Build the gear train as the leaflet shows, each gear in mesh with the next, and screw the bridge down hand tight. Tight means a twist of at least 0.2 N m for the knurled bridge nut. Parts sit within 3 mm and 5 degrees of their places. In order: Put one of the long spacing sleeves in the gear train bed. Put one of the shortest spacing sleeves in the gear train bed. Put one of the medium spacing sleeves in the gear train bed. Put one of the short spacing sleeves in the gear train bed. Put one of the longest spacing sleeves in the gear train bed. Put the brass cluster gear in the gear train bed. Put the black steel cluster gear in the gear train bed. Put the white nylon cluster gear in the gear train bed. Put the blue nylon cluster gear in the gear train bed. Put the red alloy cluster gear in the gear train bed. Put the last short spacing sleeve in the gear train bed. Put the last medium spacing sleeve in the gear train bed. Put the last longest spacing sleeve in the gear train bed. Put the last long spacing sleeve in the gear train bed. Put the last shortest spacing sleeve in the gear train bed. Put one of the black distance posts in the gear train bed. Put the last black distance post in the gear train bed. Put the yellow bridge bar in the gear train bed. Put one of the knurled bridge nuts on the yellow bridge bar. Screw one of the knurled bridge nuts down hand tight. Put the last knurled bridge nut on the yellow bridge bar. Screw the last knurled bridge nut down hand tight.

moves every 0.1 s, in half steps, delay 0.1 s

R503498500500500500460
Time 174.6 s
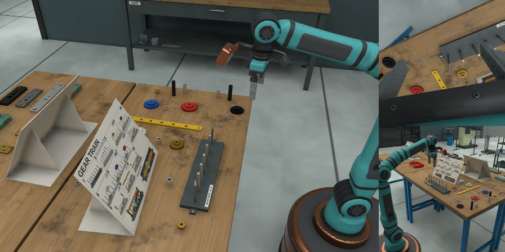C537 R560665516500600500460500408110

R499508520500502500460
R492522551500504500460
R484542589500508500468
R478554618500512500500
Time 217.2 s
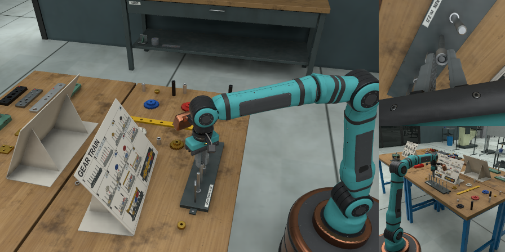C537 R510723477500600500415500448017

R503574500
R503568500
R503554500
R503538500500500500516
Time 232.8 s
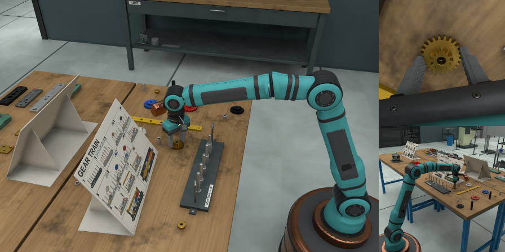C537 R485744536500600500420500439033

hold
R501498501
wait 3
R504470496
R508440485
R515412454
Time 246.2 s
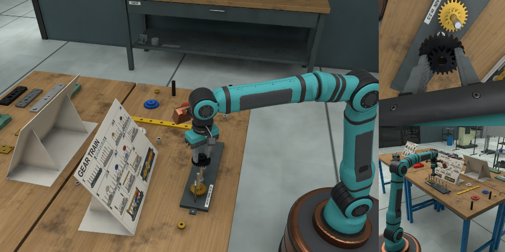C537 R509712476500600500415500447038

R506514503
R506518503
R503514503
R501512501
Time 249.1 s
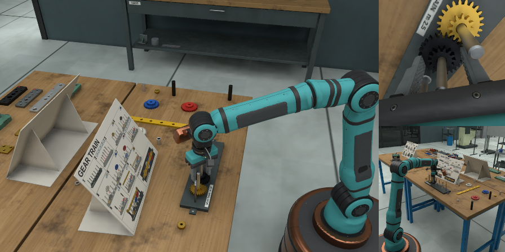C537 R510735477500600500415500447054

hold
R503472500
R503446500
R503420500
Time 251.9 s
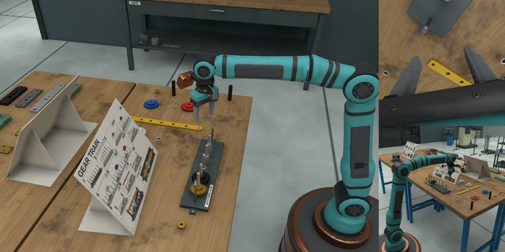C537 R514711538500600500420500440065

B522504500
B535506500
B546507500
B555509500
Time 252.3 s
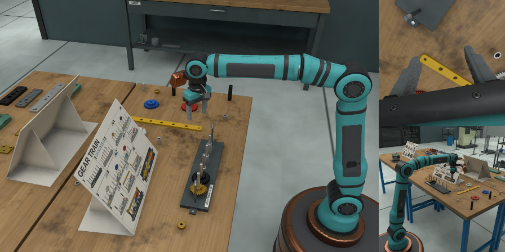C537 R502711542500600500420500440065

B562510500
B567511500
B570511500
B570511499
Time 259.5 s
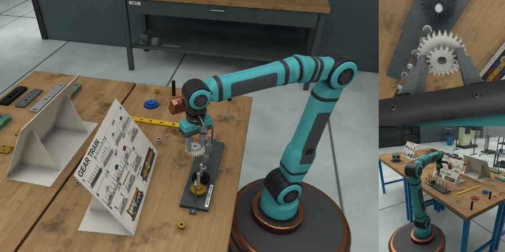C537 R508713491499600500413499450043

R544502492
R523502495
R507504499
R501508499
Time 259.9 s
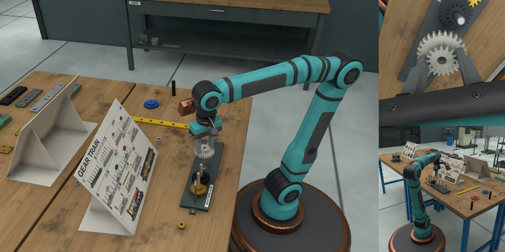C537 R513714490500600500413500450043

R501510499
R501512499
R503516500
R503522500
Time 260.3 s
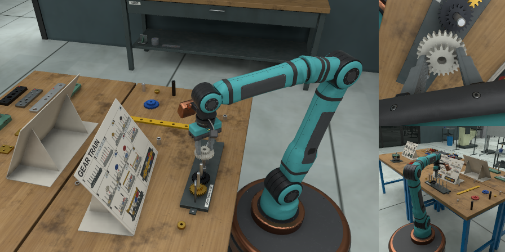C537 R513716490500600500413500450043

R503536500
R503548500
R503560500
R503562500
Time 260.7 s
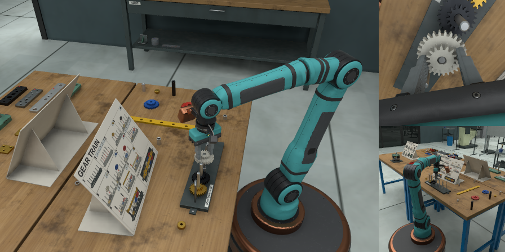C537 R513724490500600500413500450043

R503552500
R503540500
R503522500
hold
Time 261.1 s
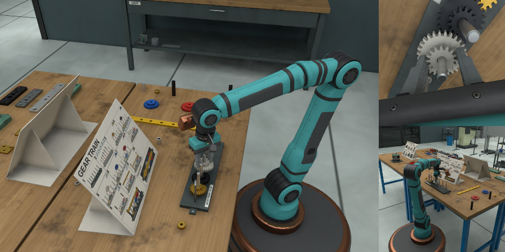C537 R513732490500600500413500450043

hold
hold
R503498500500500500516
hold
hold
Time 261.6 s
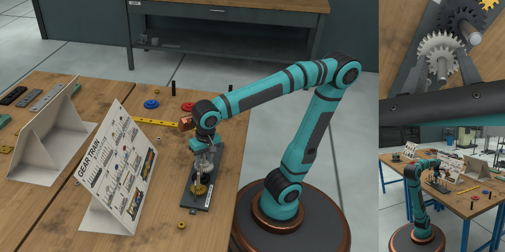C537 R513732490500600500413500450055

hold
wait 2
R500470500
R501442501
R501414501
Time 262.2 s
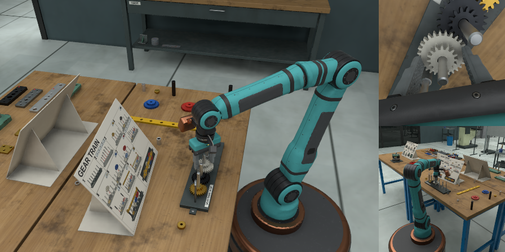C537 R513730490500600500413500450059

R498408510
R478414544
R458428588501500499511
R440448624
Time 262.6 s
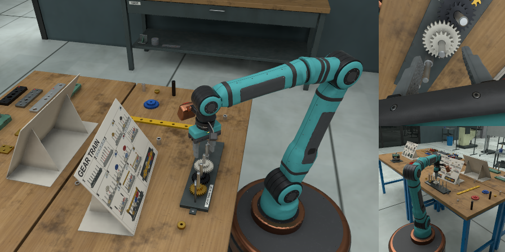C537 R511715494499600500413499450059

R434468640501502499500
R430486649
R429498650501502501500
R429508650501502501500
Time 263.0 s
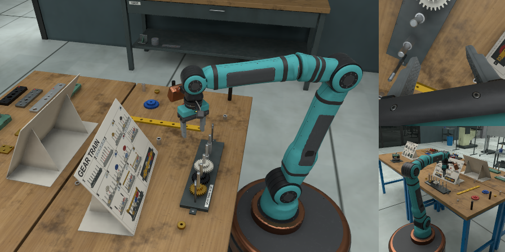C537 R500710517501600499413500451070

R429514650
R430522649503502500500
R430528649503502500500
R430534649
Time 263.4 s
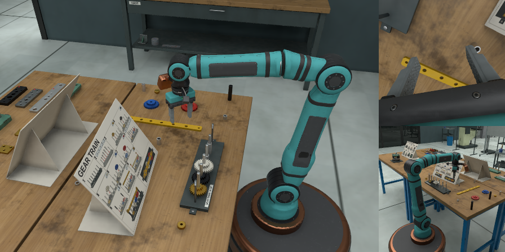C537 R487713542500600499412500452070

R430538649503504500500
R430542646
R432546644
R431548643501502501500
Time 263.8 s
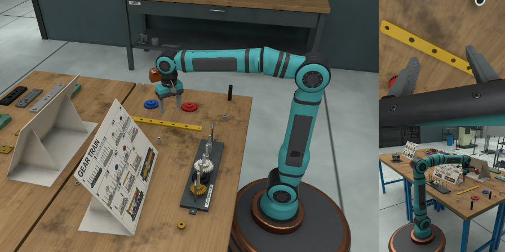C537 R475719567501600499412500453070

R431550643
R431550643501502501500
R432548642
R434544637
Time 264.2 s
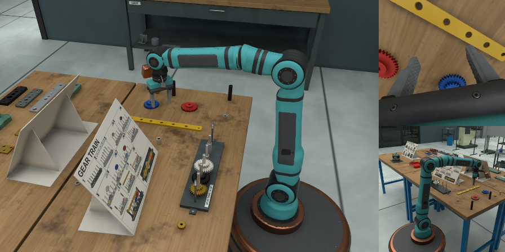C537 R463727591500600499411500454070

R438538631503502500500
R448528608
R458516585
R475508550
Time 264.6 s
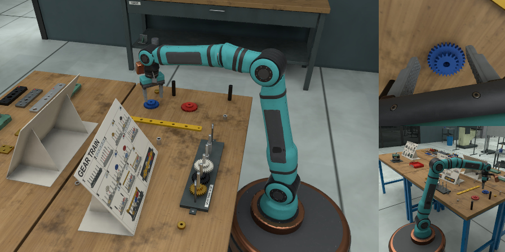C537 R453734612501600499411500455070

hold
R498500504501500501500
R501498499
hold
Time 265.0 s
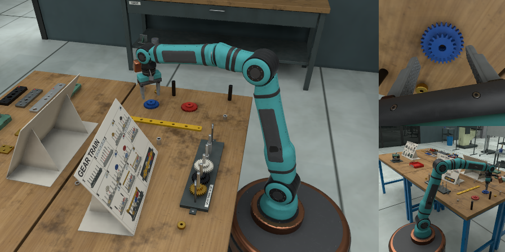C537 R450734617500600500411500455070

R501500499500498500500
R501514499500486500500
R500528497500476500500
R499538499501476501500
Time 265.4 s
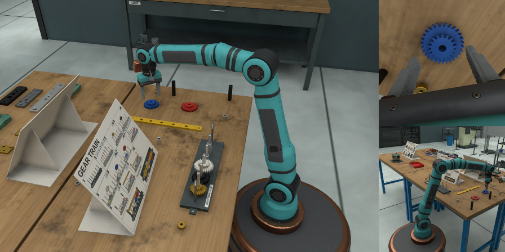C537 R450736617500600500413500451070

R500538497
R501534499
R501530499
R501518499
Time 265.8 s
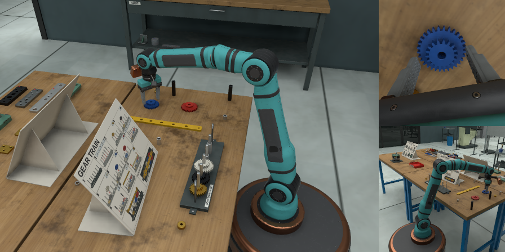C537 R450742616500600500417500444070

hold
hold
R501498499500500500470
hold
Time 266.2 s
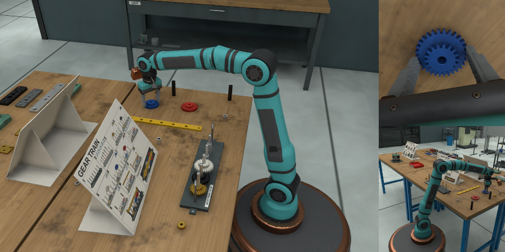C537 R450744616500600500417500444070

hold
hold
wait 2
R508472485
R516448464
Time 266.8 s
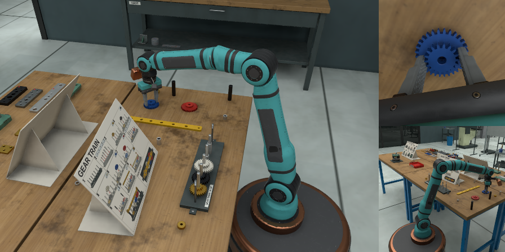C537 R450744616500600500417500444048

R531428425
R545428393500502500500
R558434368
R564436360
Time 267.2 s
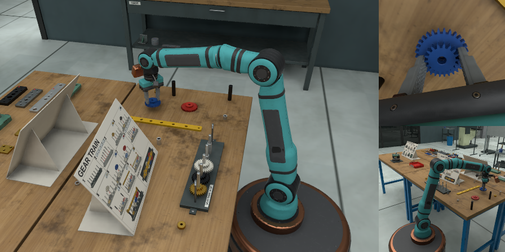C537 R455734604500600501417500445048

R567440357497502500500
R569442357497504500500
R571444358
R574446359500504500500
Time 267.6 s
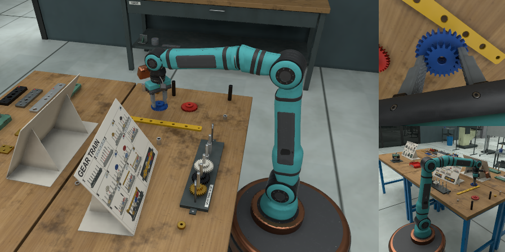C537 R466724580499600500416500446048

R578448360
R581450360
R582452362497502500500
R585456362497504500500
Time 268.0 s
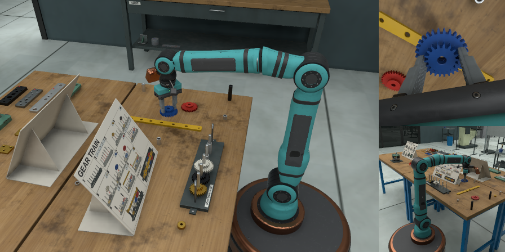C537 R479716556499600501415500447048

R588462362
R592468364499504499500
R595474364
R597484367
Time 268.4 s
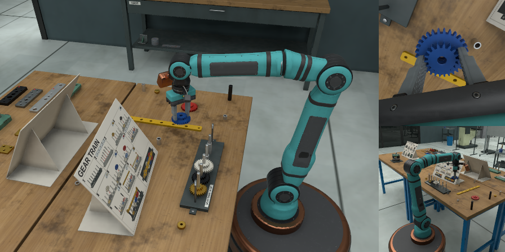C537 R494710532499600501414500449048

R597496372497502500500
R594510383
R579518405
R559522429
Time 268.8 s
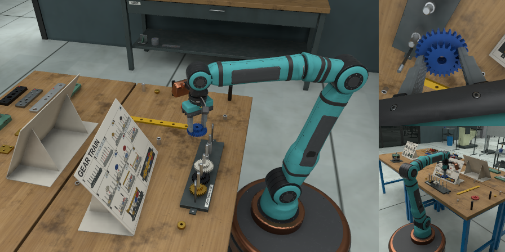C537 R510710511499600501413499450048

R534516457
R516508479
hold
hold
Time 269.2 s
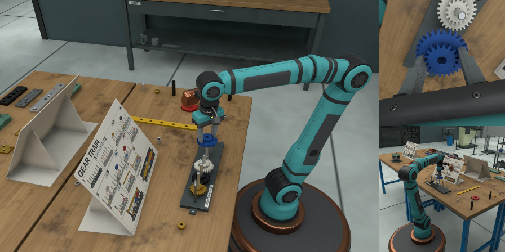C537 R516712504499600500413499450048

hold
R501506499
R503516497
R503520497501500499500
R504516499
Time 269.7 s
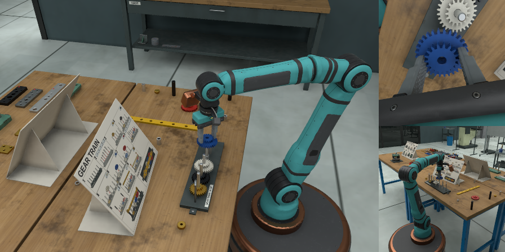C537 R516714504500600500413499450048

R503514500
R503516500
R501526499
R501538499
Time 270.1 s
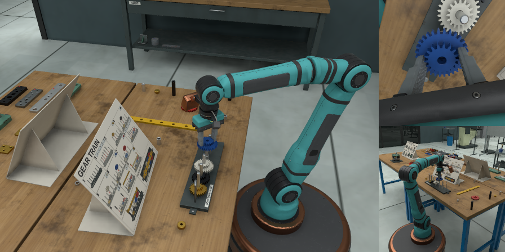C537 R516717504500600500413500450048

R501548499
R503552500
R503546500
R503536500
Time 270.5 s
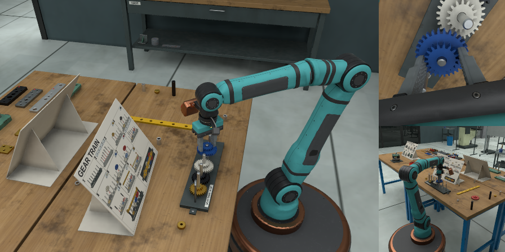C537 R516725504500600500413500450048

R501520499
hold
hold
hold
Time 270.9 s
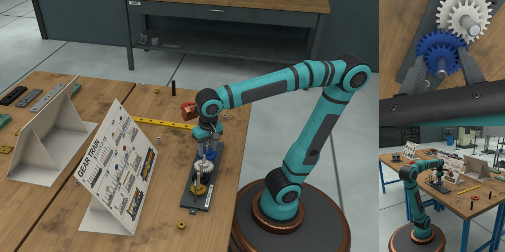C537 R516729504500600500413500450048

R503498500500500500516
hold
hold
hold
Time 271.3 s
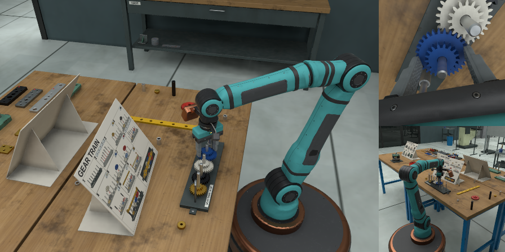C537 R516729504500600500413500450064

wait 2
R501472499
R501446501
R500420511499502501500
R497416530500504500500
R493422569500510500500
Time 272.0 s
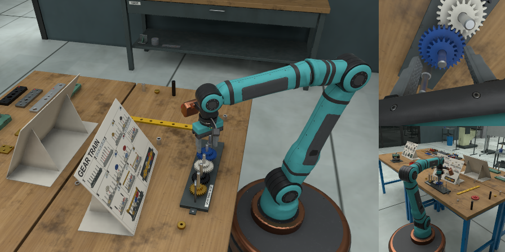C537 R516721505500600500413500451064

R487436607500514500496
R482454637500518500500
R479470648500522500500
R475486653503524500500
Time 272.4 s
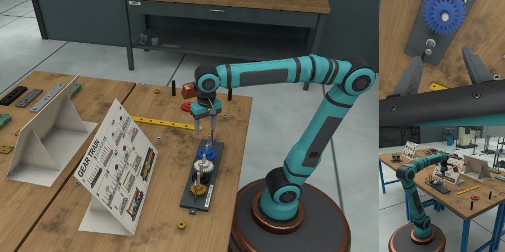C537 R513710523500600499409500458060

R477498655503524500500
R477512655503526500500
R475524653503526500500
R474536652503526500500
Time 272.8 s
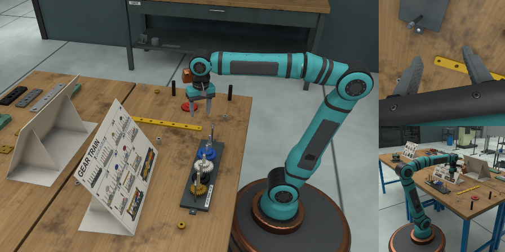C537 R509710549500600499404499472060

R474544649503526500500
R477552646503526500500
R477558643503526500500
R477564641503524500500
